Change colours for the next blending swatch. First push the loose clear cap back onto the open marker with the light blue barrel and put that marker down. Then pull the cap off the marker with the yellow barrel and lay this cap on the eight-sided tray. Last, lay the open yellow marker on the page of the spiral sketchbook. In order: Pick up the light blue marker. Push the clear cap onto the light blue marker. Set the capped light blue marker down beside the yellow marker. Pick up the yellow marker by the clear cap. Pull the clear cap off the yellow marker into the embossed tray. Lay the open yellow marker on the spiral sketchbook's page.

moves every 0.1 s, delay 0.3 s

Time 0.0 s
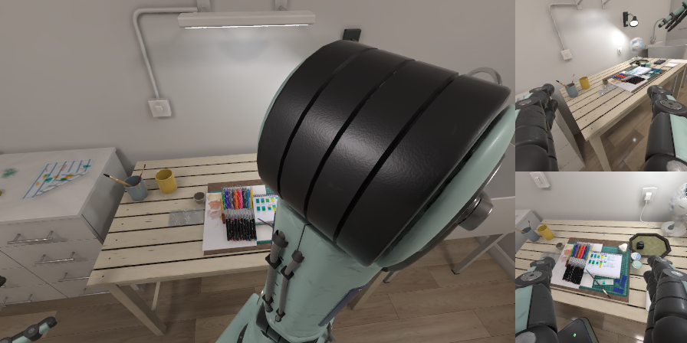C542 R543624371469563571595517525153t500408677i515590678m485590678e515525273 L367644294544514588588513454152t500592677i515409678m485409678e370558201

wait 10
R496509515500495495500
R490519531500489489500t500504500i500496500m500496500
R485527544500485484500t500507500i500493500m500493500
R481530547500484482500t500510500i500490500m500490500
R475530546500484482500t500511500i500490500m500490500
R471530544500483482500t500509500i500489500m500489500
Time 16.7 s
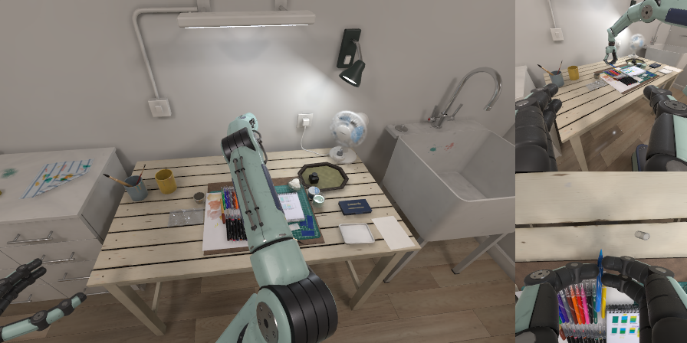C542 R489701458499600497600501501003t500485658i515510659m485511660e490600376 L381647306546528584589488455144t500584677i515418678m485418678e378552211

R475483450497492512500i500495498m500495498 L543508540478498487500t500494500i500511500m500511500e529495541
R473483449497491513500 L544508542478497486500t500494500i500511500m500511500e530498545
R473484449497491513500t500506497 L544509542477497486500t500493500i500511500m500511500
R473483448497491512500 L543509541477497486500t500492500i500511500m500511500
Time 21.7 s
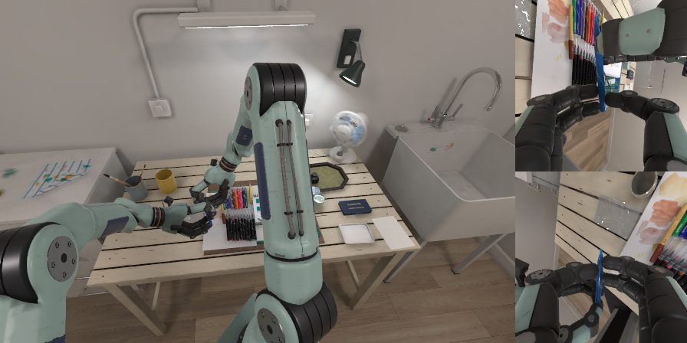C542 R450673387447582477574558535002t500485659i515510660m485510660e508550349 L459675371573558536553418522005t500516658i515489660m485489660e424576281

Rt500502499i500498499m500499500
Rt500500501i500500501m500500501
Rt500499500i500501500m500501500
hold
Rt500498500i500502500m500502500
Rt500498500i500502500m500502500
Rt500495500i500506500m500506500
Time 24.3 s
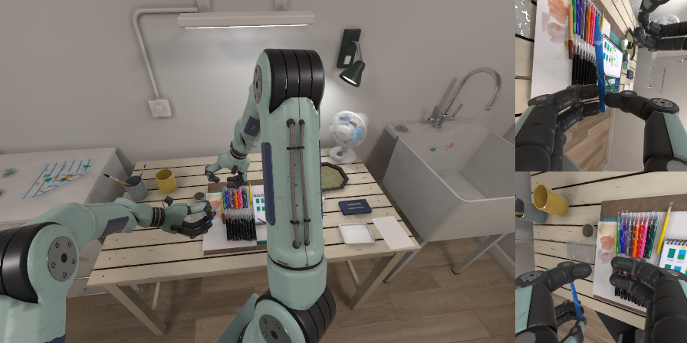C542 R468667411463591516593536508028t500474659i515524660m485525660e511541338 L459675371573558536553418522004t500515658i515489660m485489659e424576281

R528523548497508492500 L494501506523518511500
R529527547492503494500 L494501507524520512500
R527527543490501496500 L494501506523519512500
R525524538490500497500 L495501505522517511500e491507500
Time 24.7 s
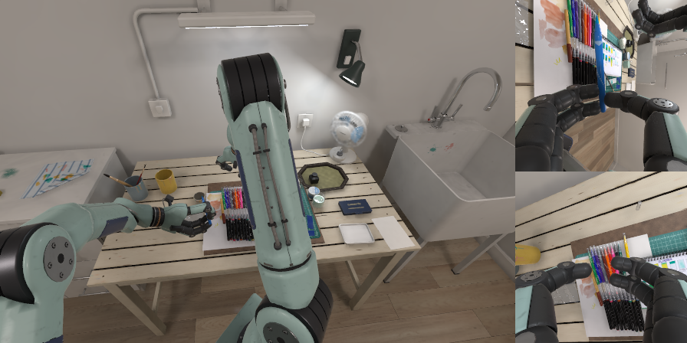C542 R479670431486592537596522481028t500474659i515524660m485525660e495545341 L459675372573557537559420509004t500515658i515489660m485489659e422577281

R523522535491500497500 L495501505521516510500e492506500
R520520532492500498500 L496501505519515509500
R518519530493500498500 L496500505518514509500
R518518528494500498500 L495500504518514509500
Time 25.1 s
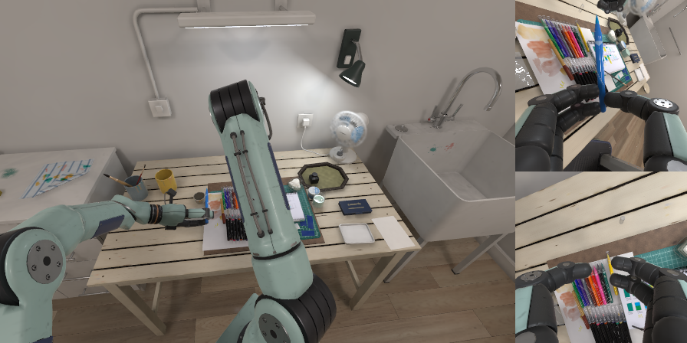C542 R491681448494597524596512476028t500474659i515524660m485525660e490564358 L456675374574557536568435466004t500515658i515489660m485489659e417580281

R516516525494500498500 L495500504519516510500
R514514523495500498500 L494501505521517511500
R512512519496500499500 L495501506523518511500
R510509516497500499500 L495501506525519512500
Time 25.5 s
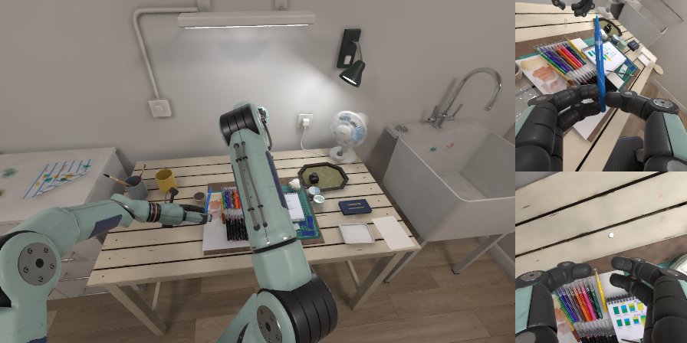C542 R499690460497599512597506475028t500474659i515524660m485525660e492584371 L454676376574557536564457437004t500515658i515489660m485489659e413582281

R506505510498500500500 L495500504518514509500
L497499502508507504500
R500500501
hold
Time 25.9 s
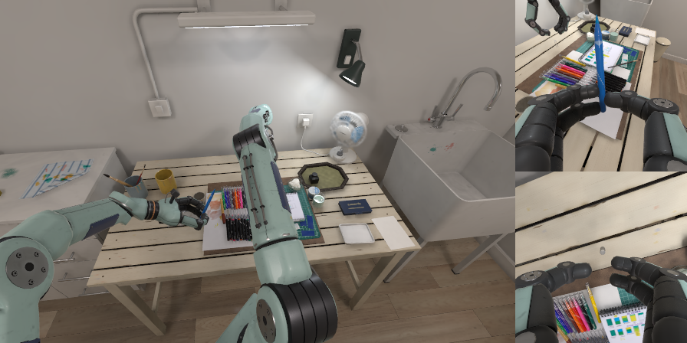C542 R505695468500600505597502475028t500474659i515524660m485525660e499603379 L452677379574557536549492413004t500515658i515489660m485489659e408586281

hold
hold
hold
hold
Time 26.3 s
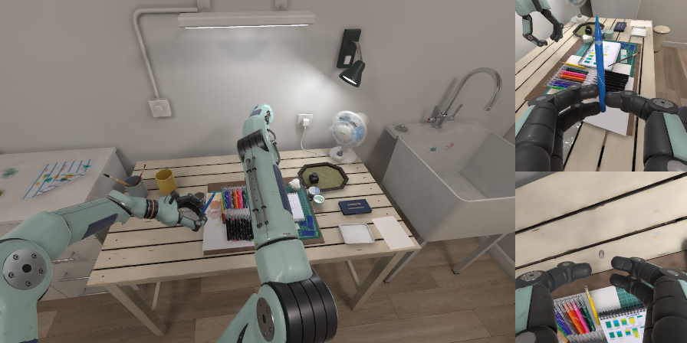C542 R505696469499600504597502475028t500474659i515524660m485525660e500606380 L452676379574557535543500410004t500515658i515489660m485489659e407587281

hold
R500513500
R500526501
R500530501
R500523501
R500516500
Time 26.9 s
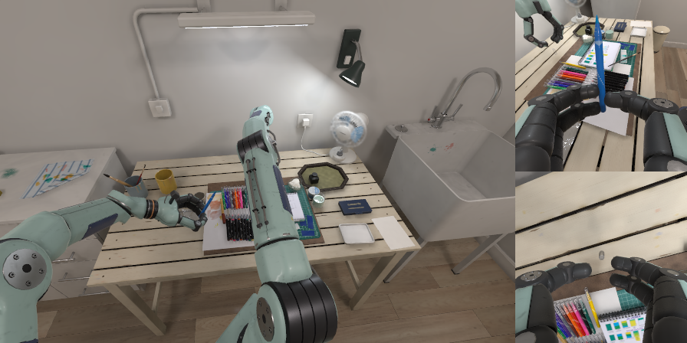C542 R505699470499600504597502475028t500474659i515524660m485525660e500607380 L452676379574557535543500410004t500515658i515489660m485489659e407587281

R500512500
R499507500
hold
hold
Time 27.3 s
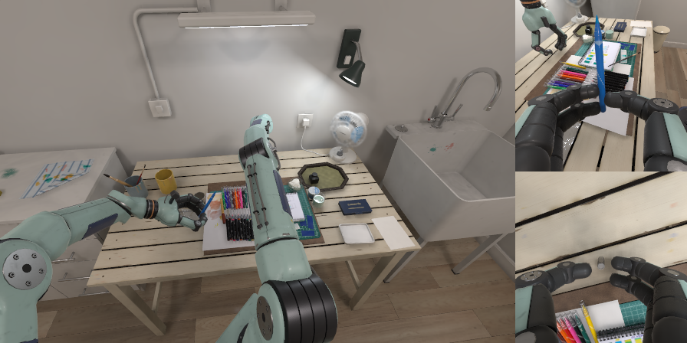C542 R505708470499600504597502475028t500474659i515524660m485525660e501614382 L452676379574557535543500410004t500515658i515489660m485489659e407587281

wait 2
Rt500506500i500497500m500496500
Rt500508500i500495500m500495500
Rm500495500
Ri500495500m500495500
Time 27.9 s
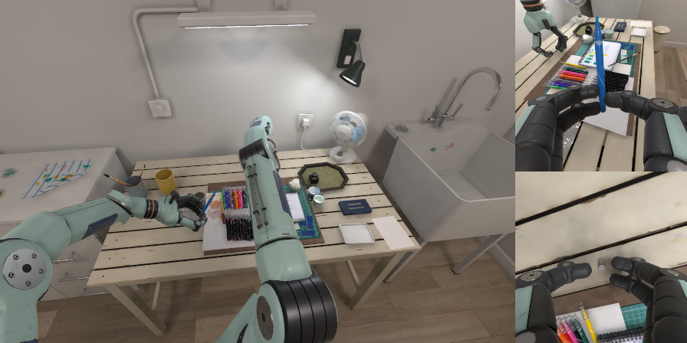C542 R505709470499600504597502475028t500474659i515524660m485525660e501615381 L452676379574557535543500410004t500515658i515489660m485489659e407587281

Rt500502500i500495500m500495500
Rt500502500i500495500m500495500
Rt500503500i500495500m500495500
Rt500504500i500495500m500495500
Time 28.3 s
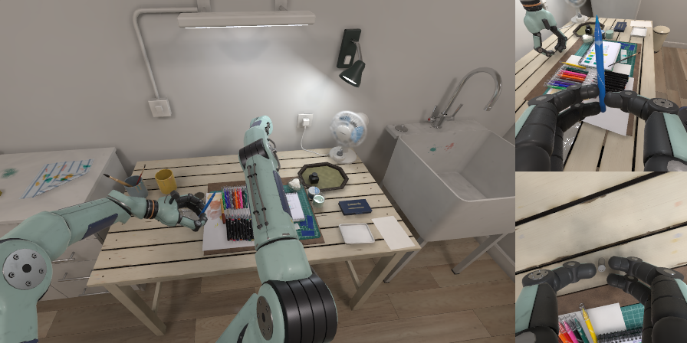C542 R505709470499600504597502475016t500481659i515519660m485520660e501615381 L452676379574557535543500410004t500515658i515489660m485489659e407587281

Ri500495500m500495500
Rt500504499i500495500m500495500
Rt500499499i500500499m500494500
Rt500501498i500499499m500499499
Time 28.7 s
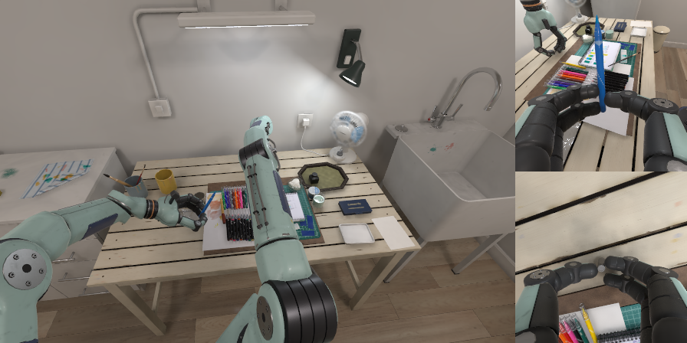C542 R505709470499600504597502475007t500484659i515514660m485514660e501615382 L452676379574557535543500410004t500515658i515489660m485489659e407587281

Rt500503498i500497498m500499498 Lt500486493i500514492
Rt500504498
Ri500496498m500499499
hold
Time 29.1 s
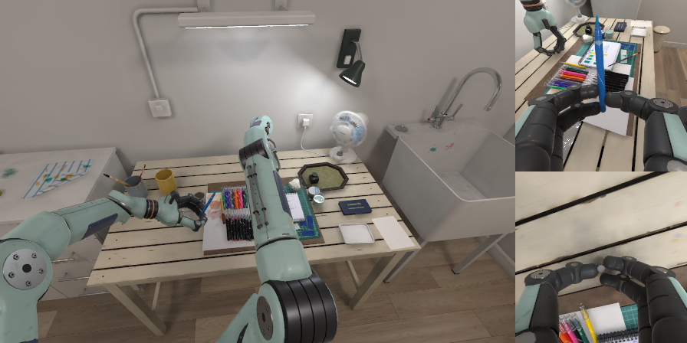C542 R505709470499600504597502475003t500485659i515512660m485508660e501615382 L452676379574557535543500410004t500515658i515489660m485489659e407587281

hold
R500490500t500506497i500494497m500498499
R500479499t500509496i500491496m500495498
R498466495502498499500t500509495
R497459489503495499500t500508496i500490495m500496498
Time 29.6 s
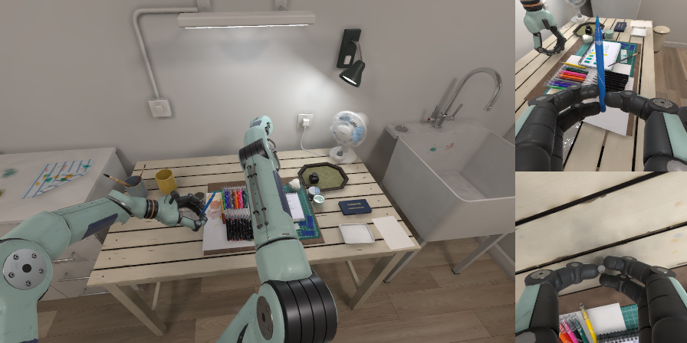C542 R505709470499600504597502475002t500486658i515512660m485508659e501615382 L452676379574557535543500410004t500516658i515489660m485489659e407587281

R494459484504493499500t500507496m500498499
R494466480504492499500i500489494
R493471477505491498500
R493472477506490498500t500505498i500491496m500501501
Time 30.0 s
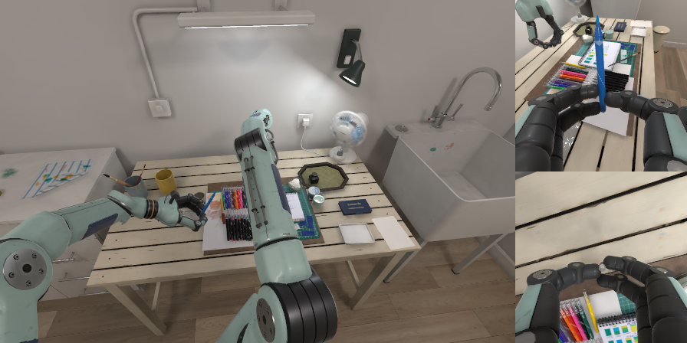C542 R504697468500600507598502478000t500488658i515512660m485504657e498601378 L452676379574557535543500410004t500516658i515489660m485489659e407587281

R491468473506488498500t500506497i500490495m500499500
R491465470507487498500t500505497m500500501
R490461467508486497500t500502499i500492496m500502501
R488457463509485497500t500503499m500502501
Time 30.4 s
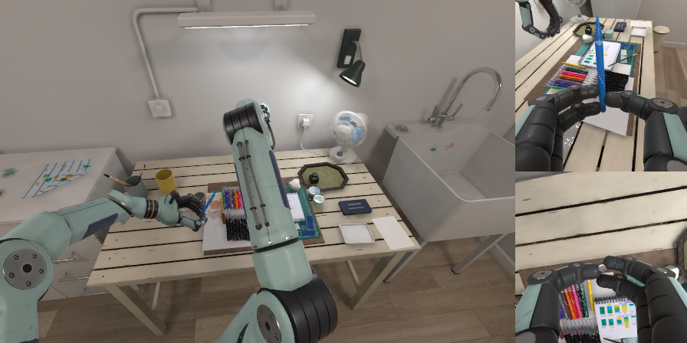C542 R502684459500599515600501491000t500488658i515512660m485503657e493578369 L452676379574557535543500410004t500516658i515489660m485489659e408587281

R488456462509484497500t500505497i500491495m500500499
R489458464508484498500t500506497i500490495
R490461467508485498500t500507496i500489494m500498498
R490465468506487499500m500498499e532470460
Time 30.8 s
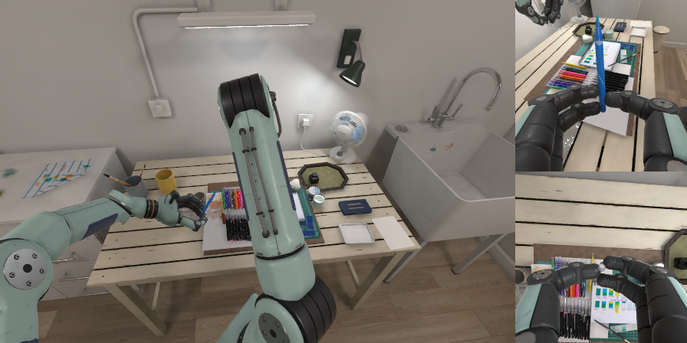C542 R497668446499596527599498512000t500488658i515512660m485505658e495555351 L452676379574557535543500410004t500516658i515489660m485489659e408588281

R490468467503488501500t500508496i500488494m500497499
R490471466500489502500
R488479459491492508500
R485487449480494514500
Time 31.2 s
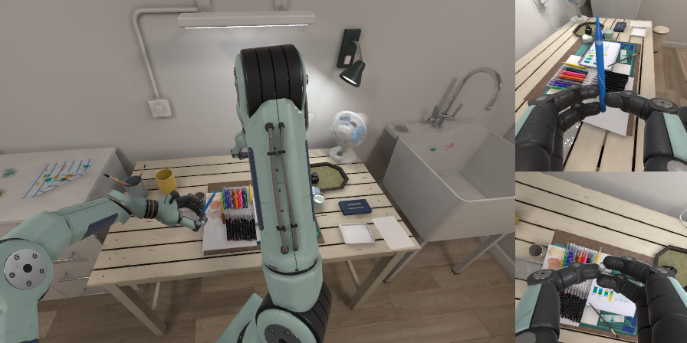C542 R492652432494592538594493532000t500488658i515512660m485504657e506538332 L452676379574557535543500410004t500516658i515489660m485489659e408588281

R485491444473495518500
R483492443471494520500
R481493443472494520500
R481494446473495519500
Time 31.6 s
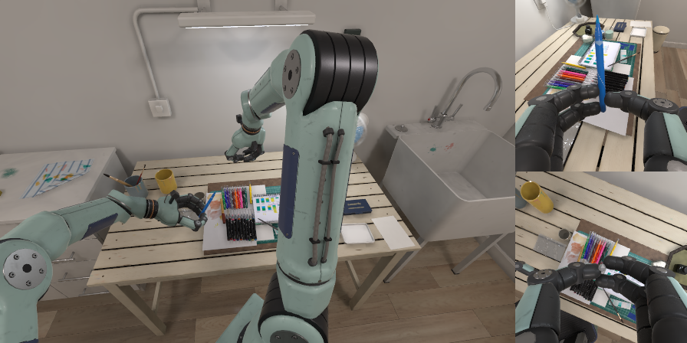C542 R487643414479594527589507544000t500488658i515512661m485502656e524533323 L452676379574557535543500410004t500516658i515489660m485489659e407587281

R482502458479497515500
R482511472487498510500
R484517484493499505500
R488517491t500505498i500489494m500501501
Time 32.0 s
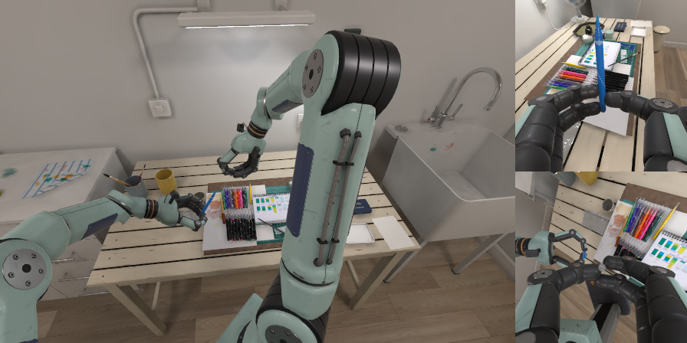C542 R479640390453588490579547540000t500488658i515512661m485502656e528533323 L452676379574557535543500410004t500516658i515489660m485489659e407587281

R493511496t500502499i500491495m500503502
R497504499
hold
hold
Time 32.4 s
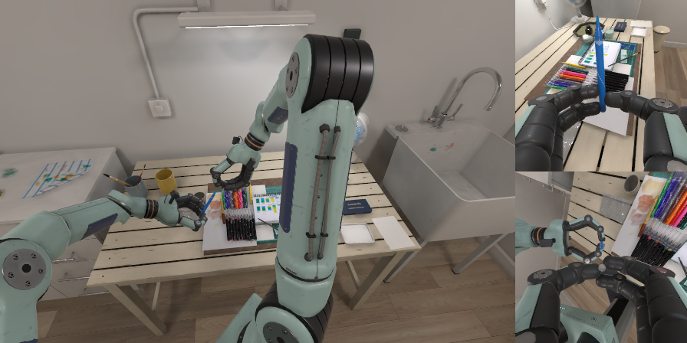C542 R472646381446581479573558536000t500488658i515512661m485502657e523535327 L452676379574557535543500410004t500516658i515489660m485489659e408587281

hold
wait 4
R498501502503503503500t500504499
R496502503507506507500t500506498i500490494m500498499
R495503504509508509500t500507497i500489494
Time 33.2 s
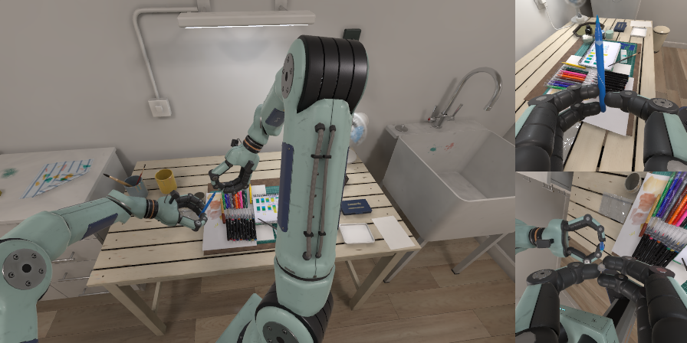C542 R471647381446581479573558535000t500487659i515512661m485505658e522535328 L452676379574557535543500410004t500516658i515489660m485489659e407587281

R495503504509509509500t500508496i500488493m500496498
R495503505509509509500t500509495i500486492m500496498
R496503504509508508500t500511494i500485491m500495497
R497504502506506505500t500512493i500484490m500495497
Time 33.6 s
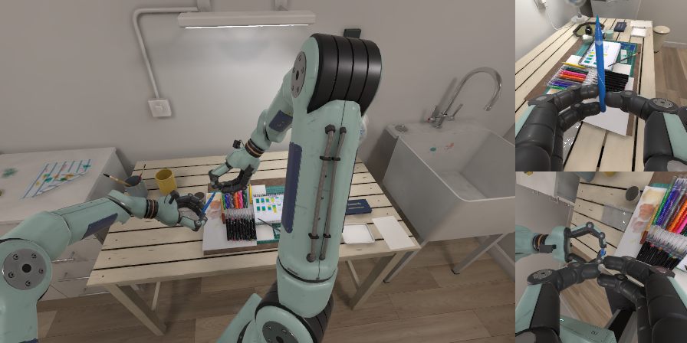C542 R469648383438578489571561535000t500488659i515512661m485504658e526534326 L452676379574557535543500410004t500516658i515489660m485489659e407587281

R497504500t500513492i500482489m500495497
R497504499t500510494i500485490m500498498
R497505498t500507496i500487492m500501500
R496506498t500504498i500489494m500502501
